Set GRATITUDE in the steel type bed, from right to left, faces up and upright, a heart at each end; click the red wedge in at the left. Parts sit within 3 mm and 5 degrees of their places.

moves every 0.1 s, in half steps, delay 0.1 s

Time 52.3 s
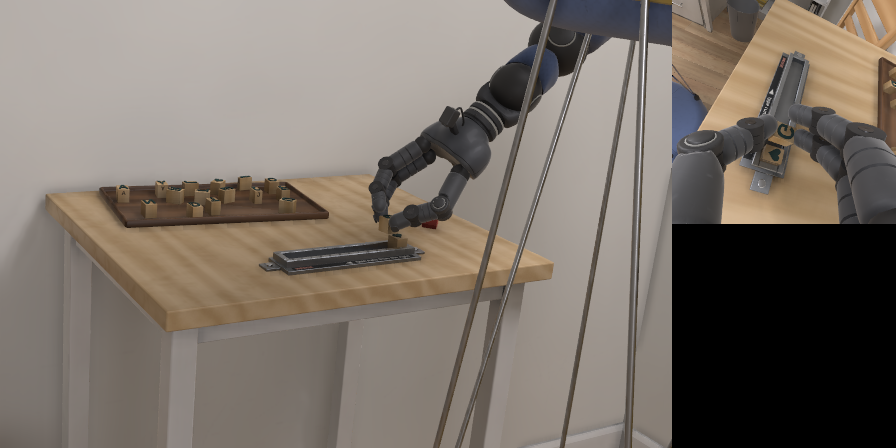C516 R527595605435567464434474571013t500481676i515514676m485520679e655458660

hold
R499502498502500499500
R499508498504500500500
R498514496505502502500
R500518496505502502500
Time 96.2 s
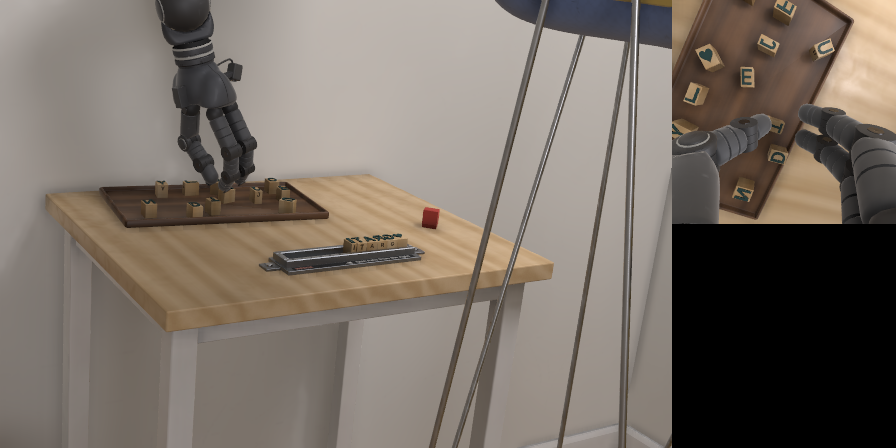C516 R460594636525597509573488432027t500475676i515524678m485524678e522443651

hold
hold
hold
R496506497
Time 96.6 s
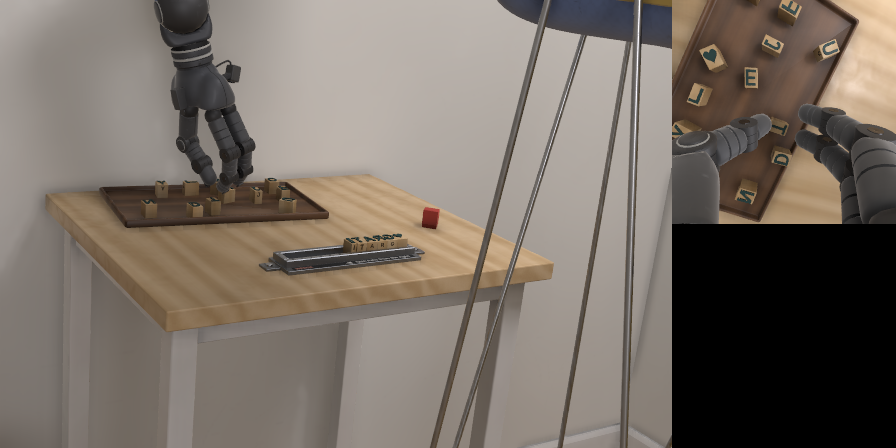C516 R460595636524597509573488432027t500475676i515524678m485524678e521444651

R496514497
R498524496
R499526498
R500524500
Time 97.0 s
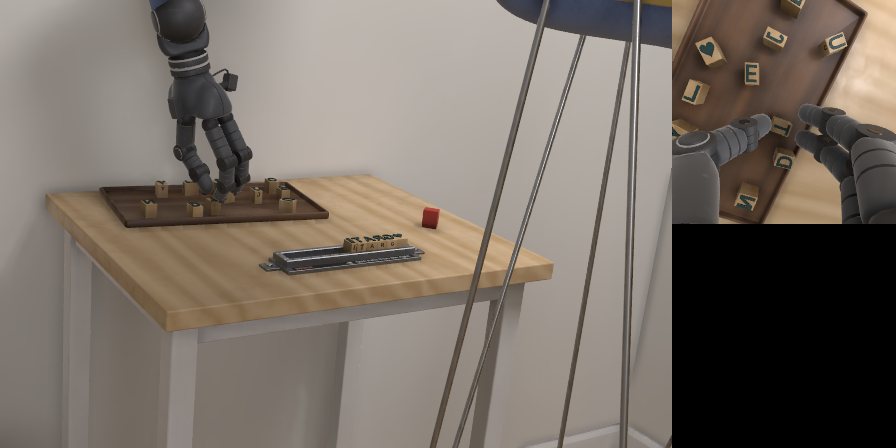C516 R459599636524597509573488432027t500475676i515524678m485524678e520446650

R502518499
R501508497
hold
hold
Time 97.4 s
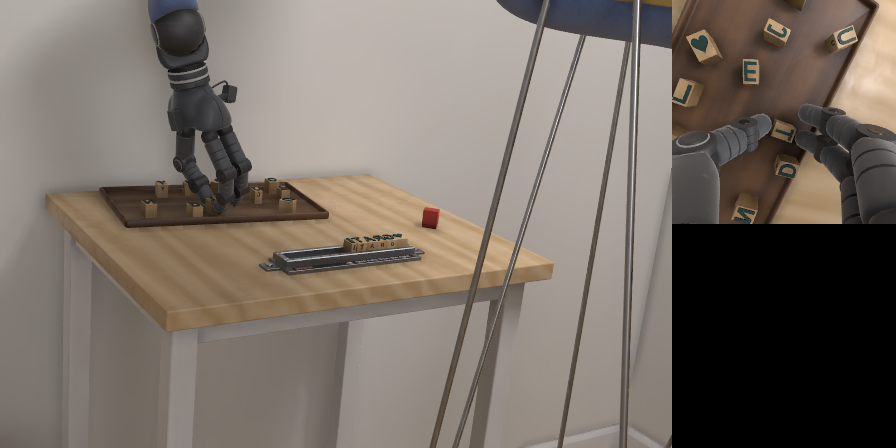C516 R459603636524597509573488432027t500475676i515524678m485524678e519450648

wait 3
Rt500504500i500492500m500496500
Ri500491500
Rt500504500i500496500m500495500
Rt500504500i500496500m500495500
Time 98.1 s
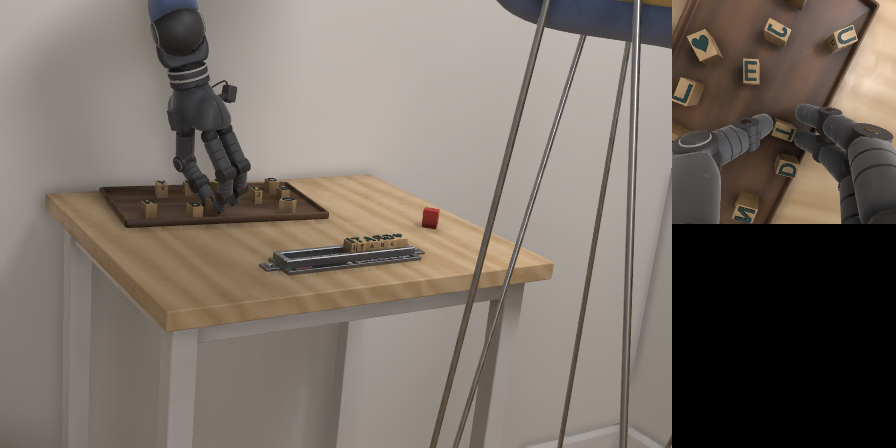C516 R459603636524597509573488432020t500478676i515519678m485521678e519450648

Rt500501500i500499500m500499500
Rt500503499i500497499m500498499
Rt500506498i500496499m500496498
Rt500507497i500496498m500494498
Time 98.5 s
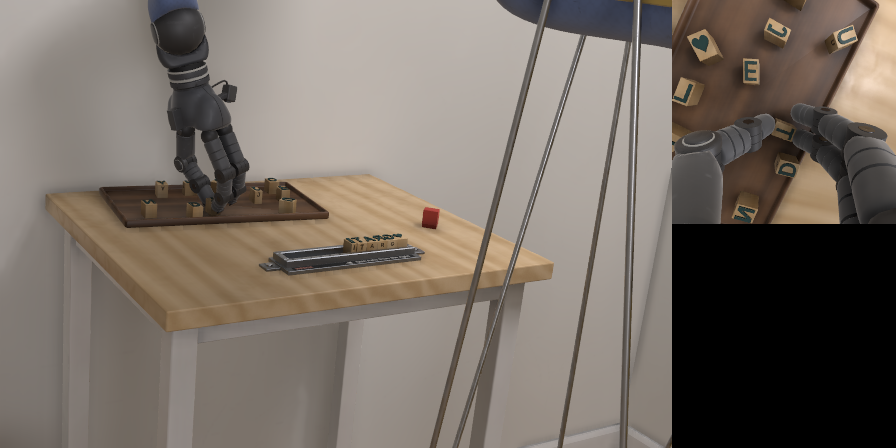C516 R459603636524597509573488432017t500479677i515516678m485520678e519449649

R501490497t500507498i500495499m500493498
R501478497m500492498
R508460494500508500500e501478506
R519444485500520500500m500491497e519472519
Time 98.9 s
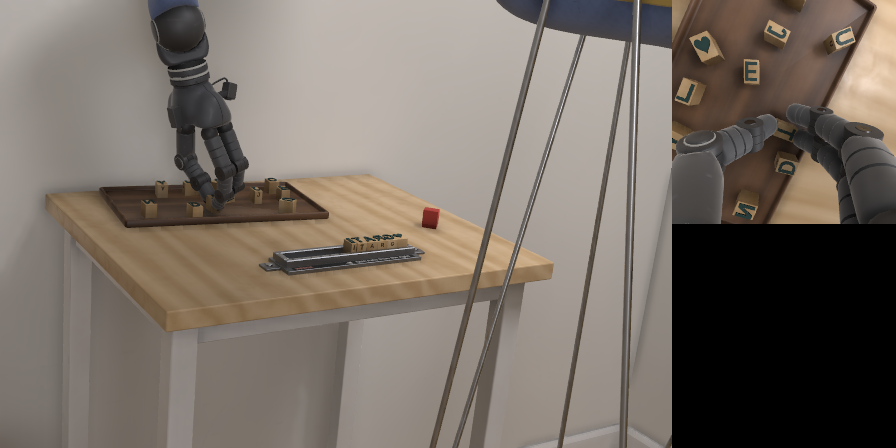C516 R459601636524597509573489432012t500481676i515511676m485521678e520448649

R532446476500542500500t500506498i500499500e532486526
R544462467500568500500
R550480462499586498500
R553492458499592498500
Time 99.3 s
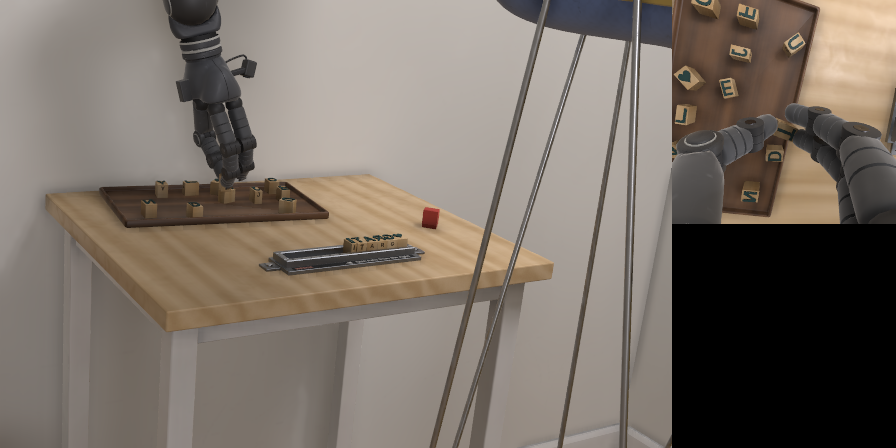C516 R465591631525597502549489414011t500481676i515510676m485520678e528444655

R553496458500592500500
R553496458500592500500e589530539
R552498457499590498500
R549498456498590501500
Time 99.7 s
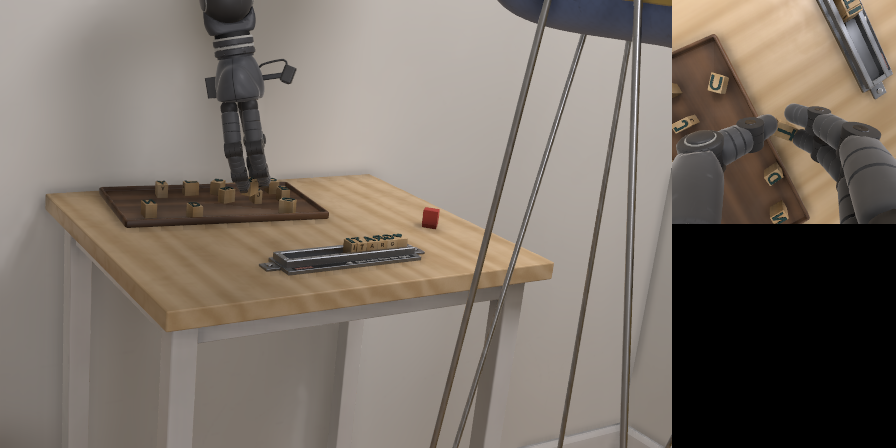C516 R476590623521597486484489402011t500481676i515510676m485520678e546451663

R552498457500592500500
R550498457498592501500
R548500458498590501500e611526520
R548500458500590500500e606520516
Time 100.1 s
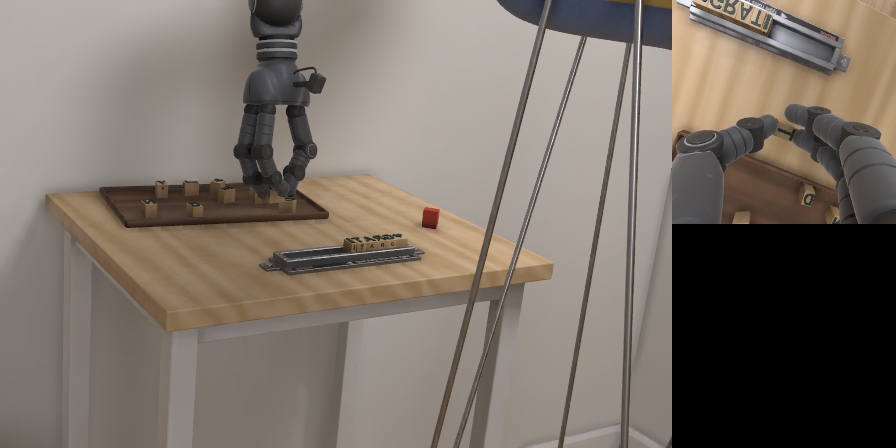C516 R486590613507597476426489434011t500481676i515510676m485520678e569458669

R547500457501592502500e603522511
R547502457499592503500e601522507
R546502459499590503500e592520503
R546504459498590501500e579520499
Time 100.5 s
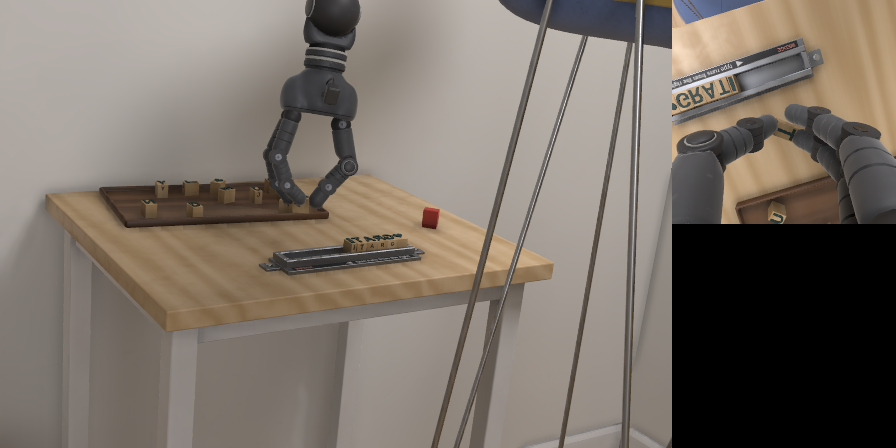C516 R495591605490597477401489495011t500481676i515510676m485520678e590462671

R545508462500584500500e563522496
R542512464500570500500e547522495
R536512469500550500500
R529512473500528500500
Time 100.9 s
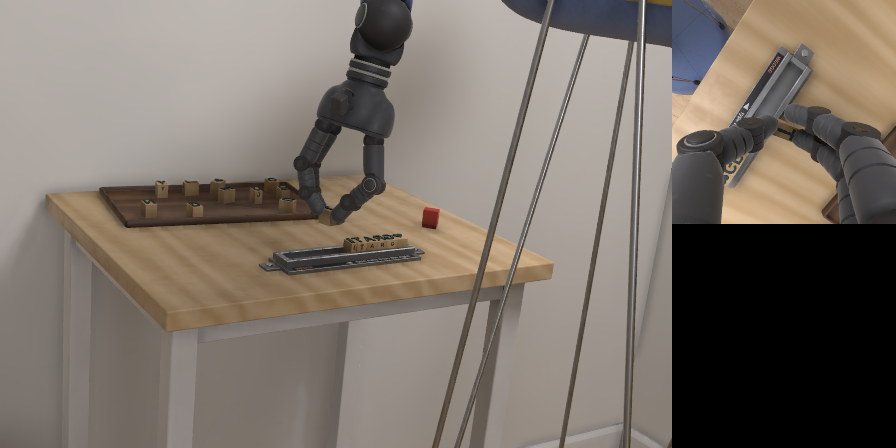C516 R504593597479597486416489553011t500481676i515510676m485520678e602467670

R518508483
R509504491499502503500
hold
R501496497500500500500
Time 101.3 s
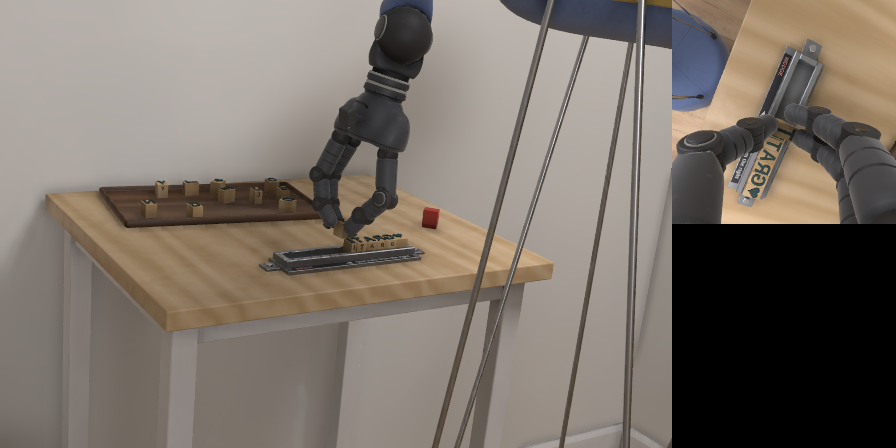C516 R508595594476597489424489563011t500481676i515510676m485520678e605469669

hold
hold
R501504497
R502508499503500501500
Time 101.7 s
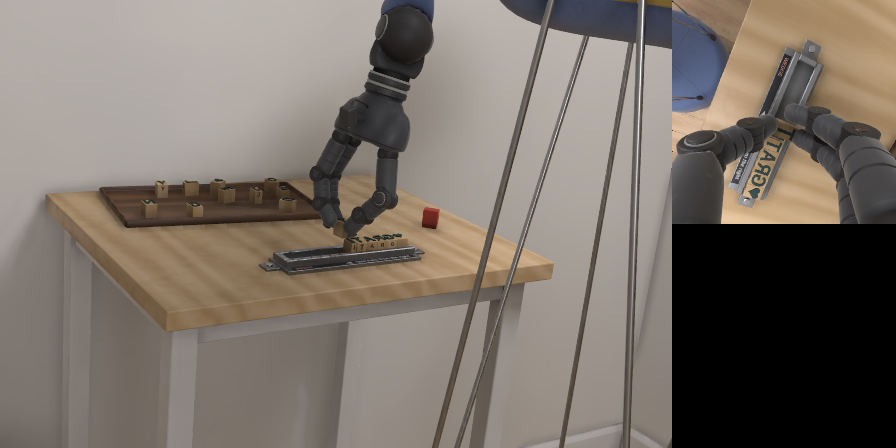C516 R508595594476597489424489563011t500481676i515510676m485520678e605469669

R503514496504500500500
R502518495
R500518496503500501500
R501514497
